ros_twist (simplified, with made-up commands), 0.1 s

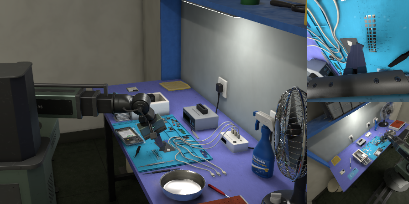R 1 -539 47, 9 -36 -93, -23 90 -37, 0. Camera -1409 -453 762, 93 -4 -36, -5 -100 -1

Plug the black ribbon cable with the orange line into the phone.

twist: {linear: {x: 0.000, y: 0.001, z: -0.068}, angular: {x: 0.00, y: 0.00, z: 0.00}}
gripper: {position: 0.000}
